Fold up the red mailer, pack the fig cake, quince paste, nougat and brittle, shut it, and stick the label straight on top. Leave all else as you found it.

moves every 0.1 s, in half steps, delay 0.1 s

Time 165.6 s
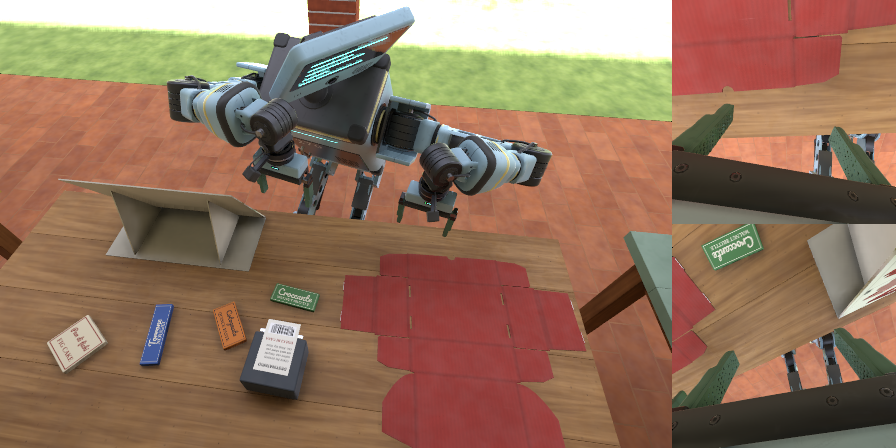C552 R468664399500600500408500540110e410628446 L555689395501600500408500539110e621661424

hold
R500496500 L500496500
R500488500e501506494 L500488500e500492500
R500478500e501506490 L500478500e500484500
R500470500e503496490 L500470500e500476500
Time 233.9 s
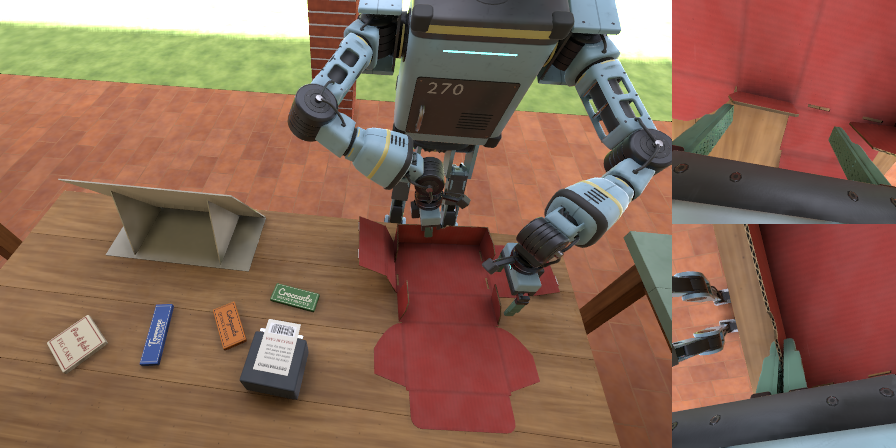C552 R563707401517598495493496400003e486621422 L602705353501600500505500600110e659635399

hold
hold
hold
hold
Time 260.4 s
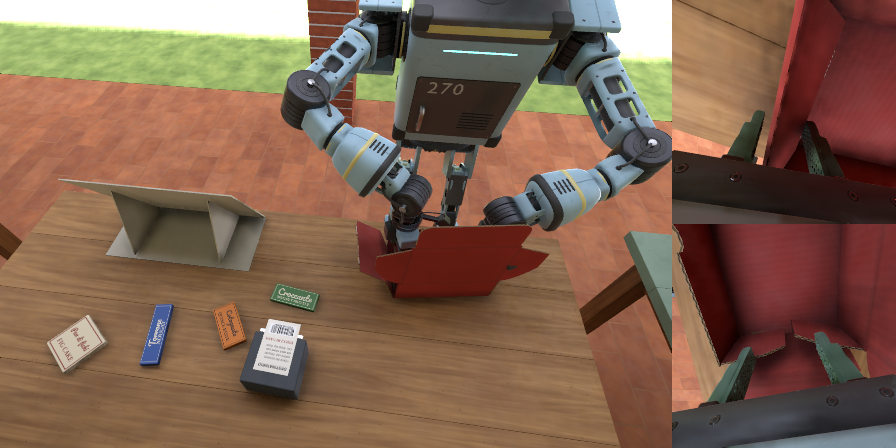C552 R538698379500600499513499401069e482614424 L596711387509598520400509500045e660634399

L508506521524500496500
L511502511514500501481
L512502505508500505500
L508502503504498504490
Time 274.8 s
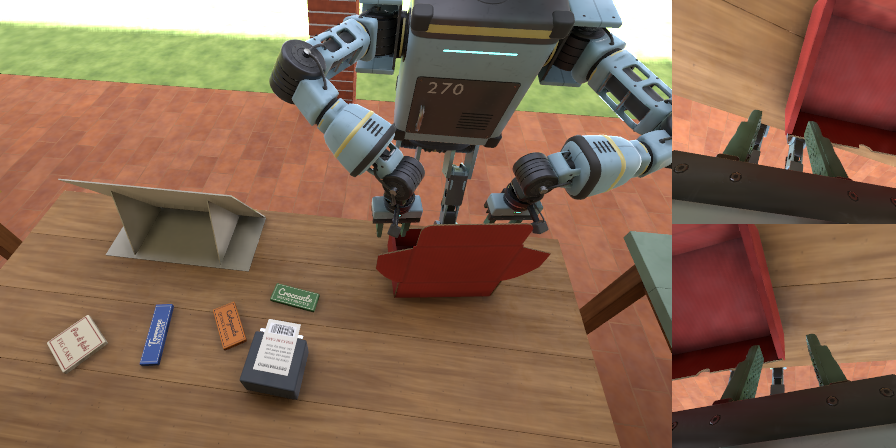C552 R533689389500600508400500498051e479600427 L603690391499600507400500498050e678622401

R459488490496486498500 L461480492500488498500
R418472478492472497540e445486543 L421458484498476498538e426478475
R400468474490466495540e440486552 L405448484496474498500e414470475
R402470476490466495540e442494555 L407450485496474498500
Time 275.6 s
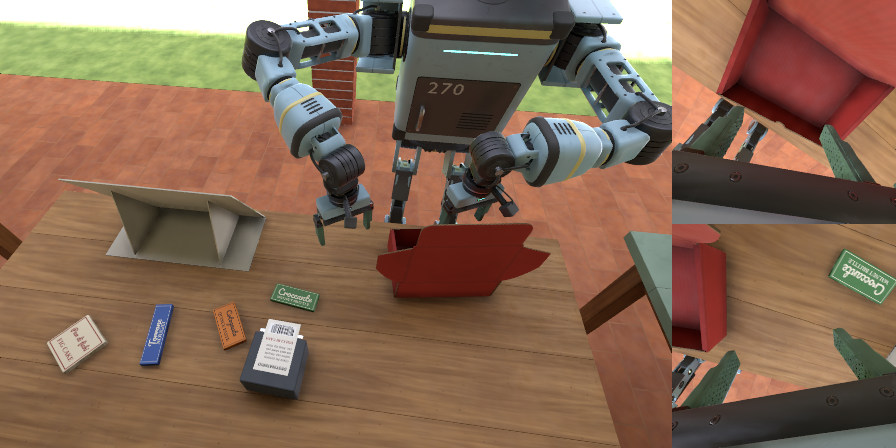C552 R501678381504600497409503459110e461597443 L572672385500600502406501466088e650614395

R404468474490466497500e472506539 L449472491498484500500
R406468475488466497500e477506534 L484492496
R408468475488466497500
R414470475490470497500
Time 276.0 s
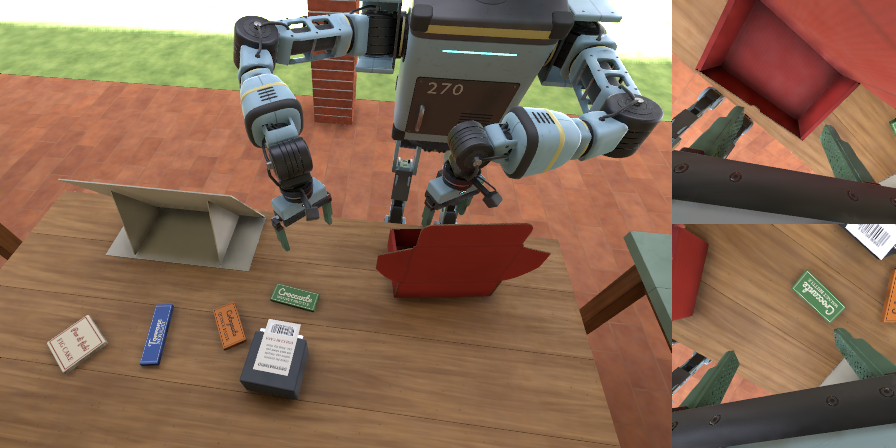C552 R477670375511599489425501434110e454599454 L562667383501600501410501457088e638611396

R447482487494482497500
R482496496
R500500498500498502500
hold
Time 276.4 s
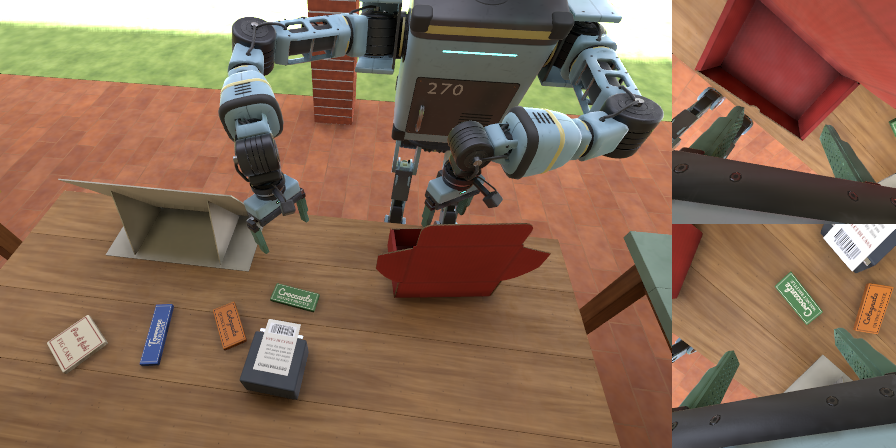C552 R470667373513598488431500428110e453600455 L562667383501600501410501457088e638611396

hold
hold
L500500500
hold
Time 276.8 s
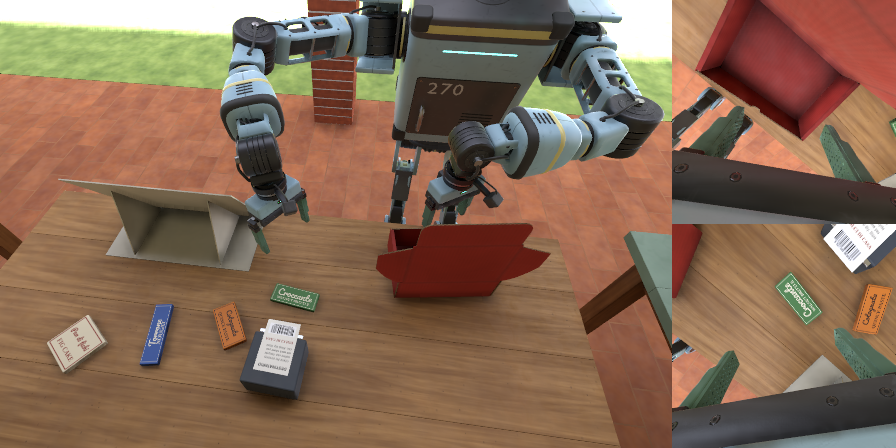C552 R470667373512599488431500428110e453600455 L562667383501600501410501457088e638611396

hold
B500499500
B501497500
B502495500
R498502500 L498500498 B503492500
B504489500
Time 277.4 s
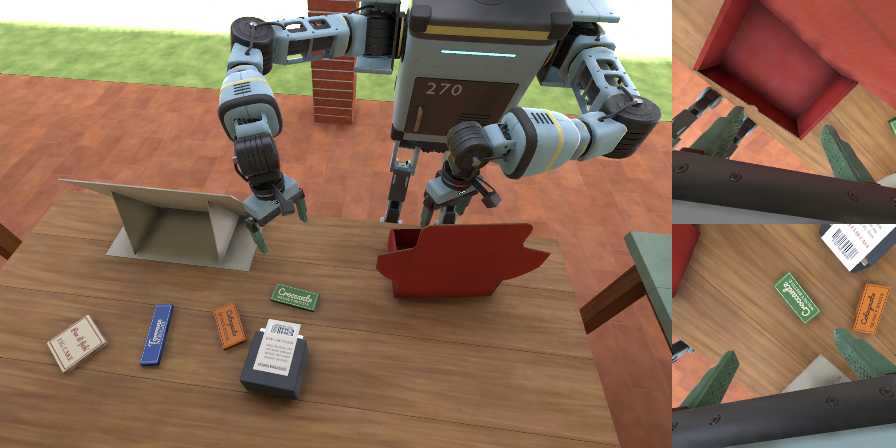C552 R468667372512599488431500428110e451600454 L560667382500600501410501457088e636611396

B505487500
B505485500
B506482499
B507479499
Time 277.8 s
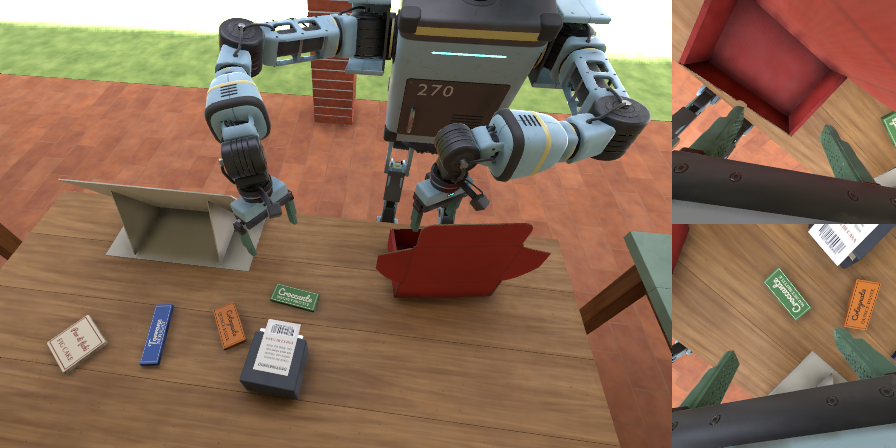C552 R462667371512599488431500428110e446600453 L554667381500600501410501457088e631611395

B508477500
B509475500
B510473500
B511471500
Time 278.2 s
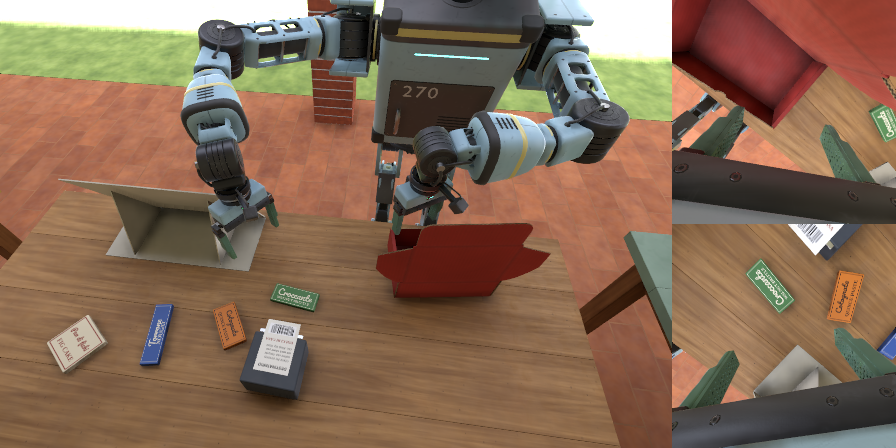C552 R449667369512599488431500428110e432600451 L542667378500600501410501457088e617611392

B511469500
B511467500
B512466500
B513465500
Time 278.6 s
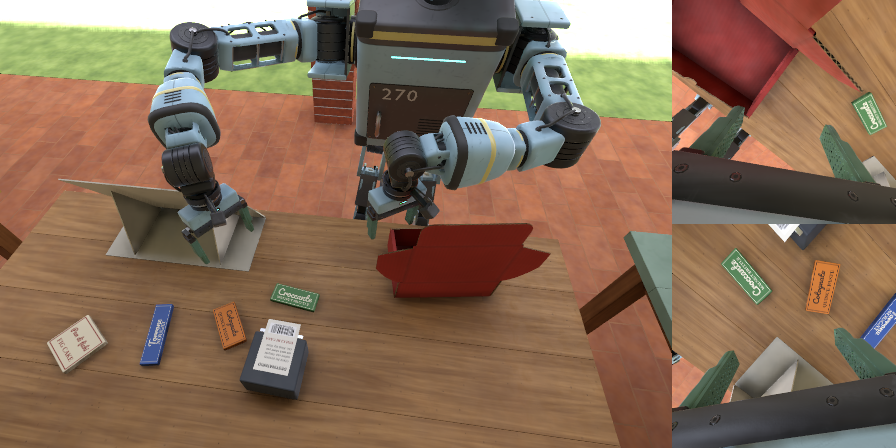C552 R436667366512599488431500428110e421600448 L529667376500600501410501457088e606611389

B513464500
B513463500
B513462499
B513462499
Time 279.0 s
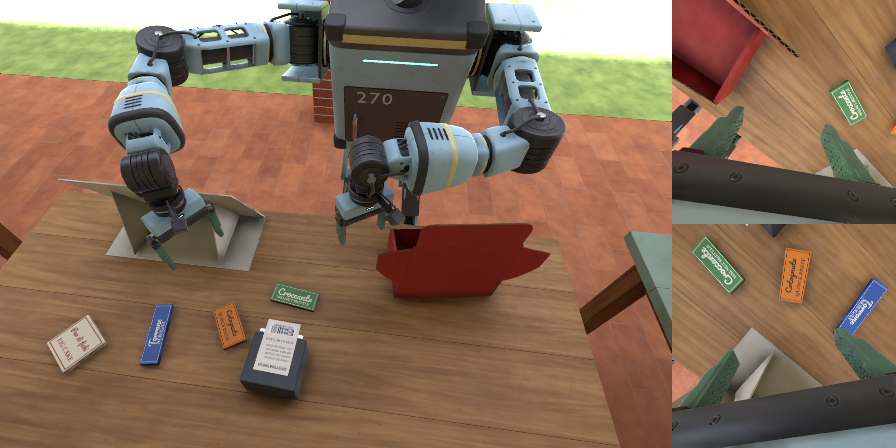C552 R417667362512599488431500428110e400600444 L509667372501600501409501458088e585611385

B514461500
B514461500
B514461500
B514461500
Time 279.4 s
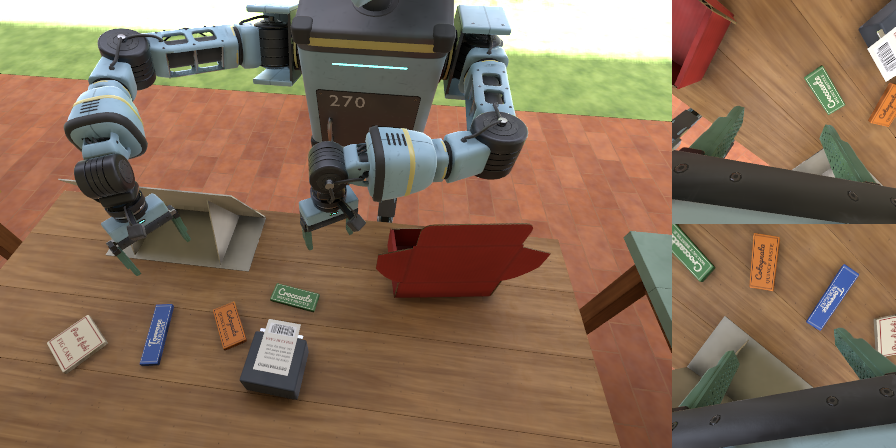C552 R399667358512599488431500428110e382600440 L491667368501600501409501458088e567611381

B514461500
B513462500
B513463500
B513464499
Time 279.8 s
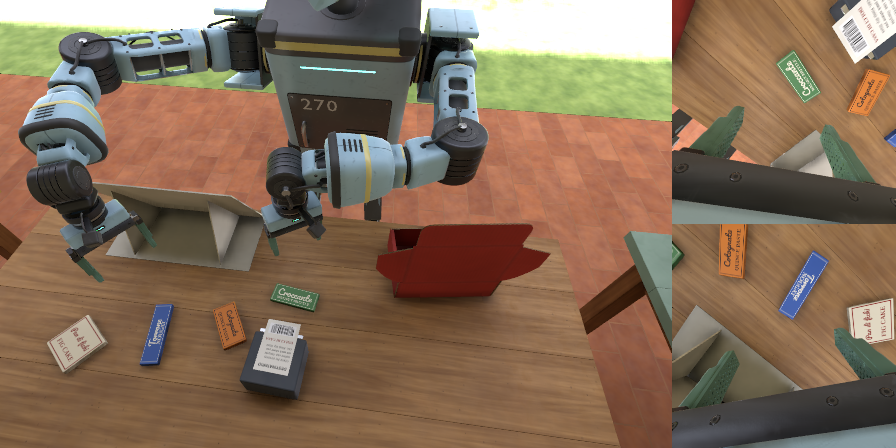C552 R383667355512599488431500428110e369600438 L476667365501600501409501458088e553611378

B512465499
B512467500
B511468500
B511469500
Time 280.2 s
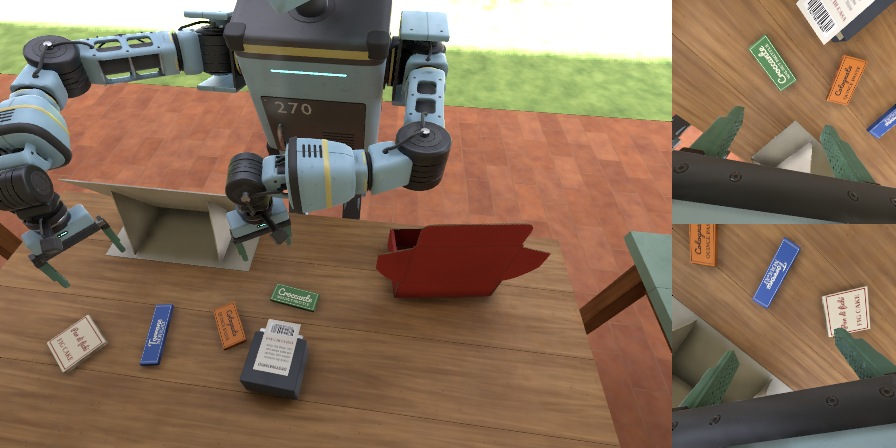C552 R367667352512599488430500428110e352600434 L460667362501600501409501458088e537611375

B510471500
B510473500
B509476500
B508478500
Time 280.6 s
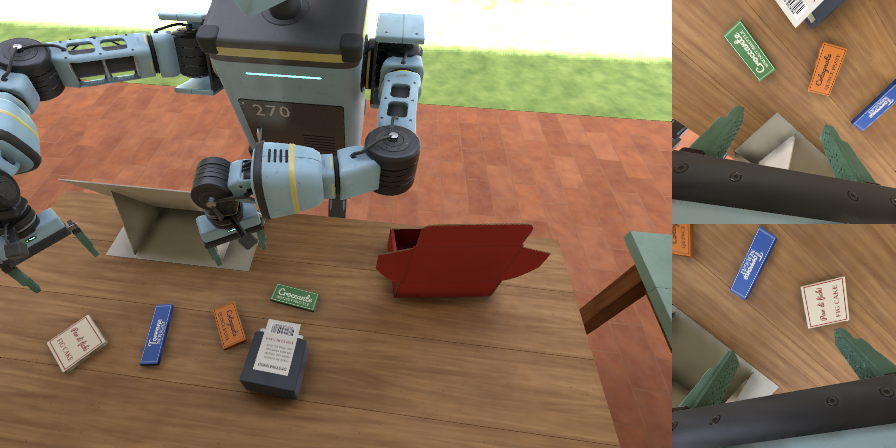C552 R352667349512599488430500428110e336600431 L445667359501600501409501458088e521611372

B507480500
B506482500
B505485500
B505487500
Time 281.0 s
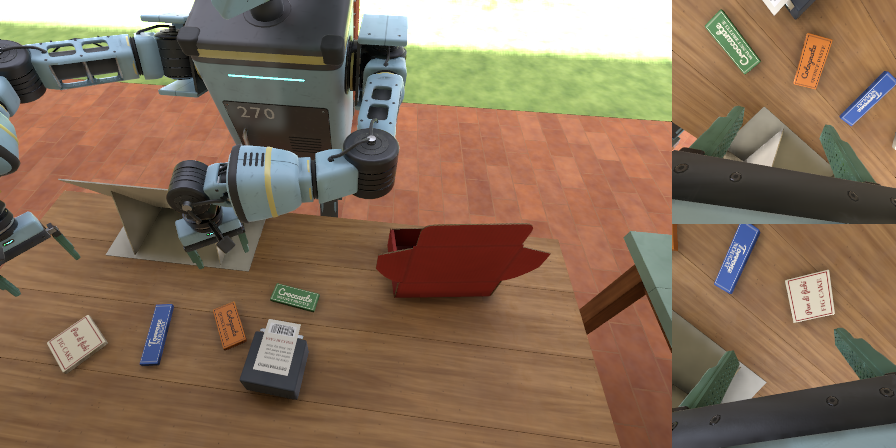C552 R345667348512599488430500428110e329600430 L437667357501600501409501458088e514611370

B504490500
B503492500
B501495500
hold
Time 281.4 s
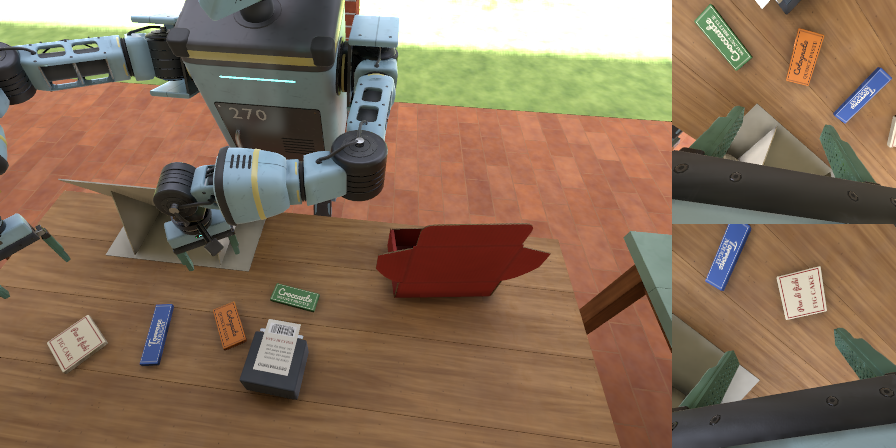C552 R340668347512599488430500428110e324600429 L433667356501600501409501458088e508611369

hold
hold
hold
hold
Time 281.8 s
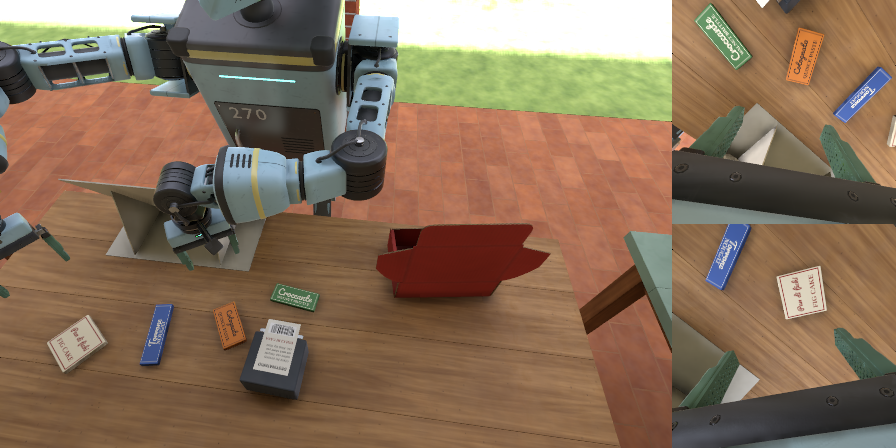C552 R341667347512599488430500428110e324600429 L433667356500600501409501458088e509611369

hold
hold
hold
R500532482 L500532482
R498564464 L497564466
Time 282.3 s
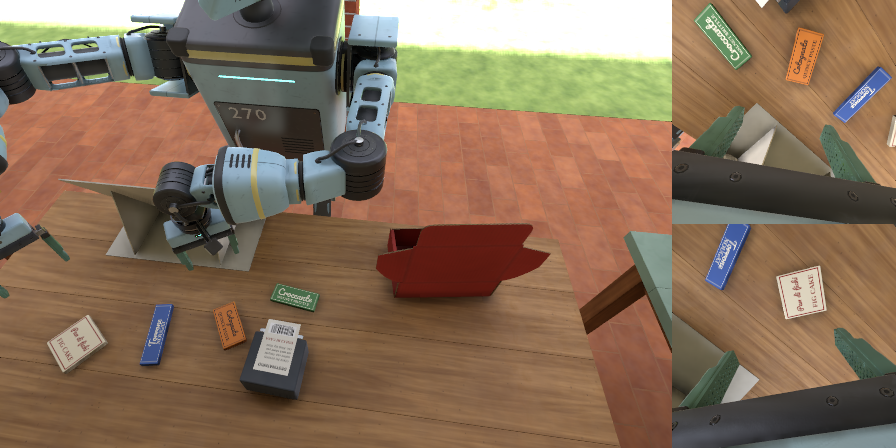C552 R341667347512599488430500428110e324600429 L433667356501600501409501458088e508611369

R498580456 L496578459
R498574456 L496574457498500502500
R498574460e535538451 L498572462
R500568462e537538453 L499568466
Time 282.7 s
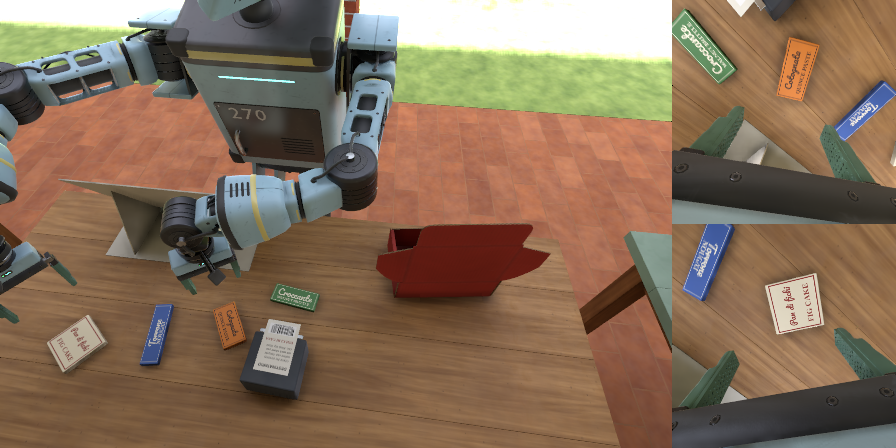C552 R340685337512599489430500428110e332610416 L433684347500600501409500458088e505622370

R500542476e525526472 L500542478
hold
R498496500498500500500 L498498500
hold
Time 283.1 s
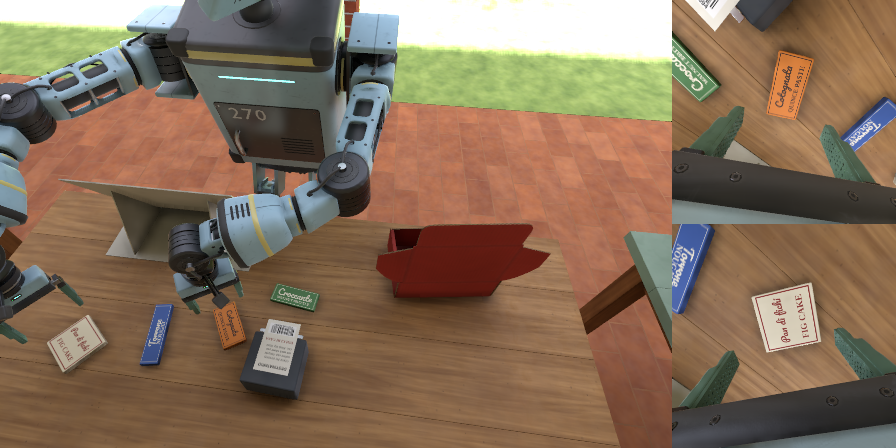C552 R340692333512599488430500428110e335613412 L433691343500600500409500458088e503624371

hold
hold
hold
R500498498 L502498500
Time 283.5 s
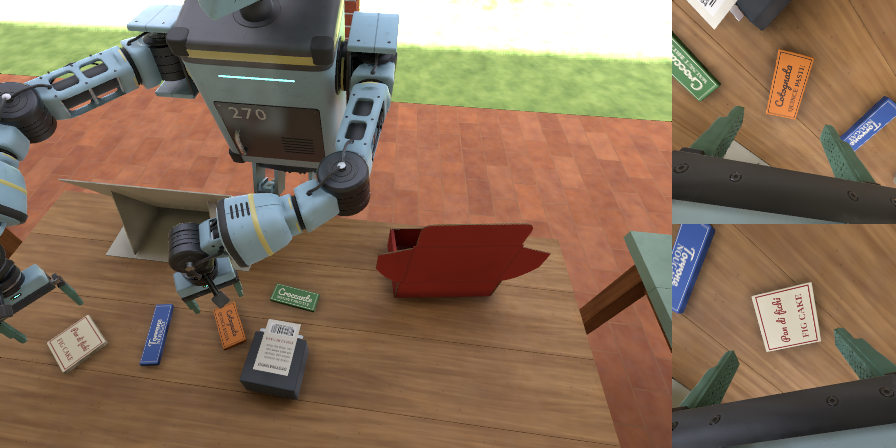C552 R340692333512598488430500428110e335613413 L432692343500600500409500458088e503624371

R500496498
hold
hold
hold
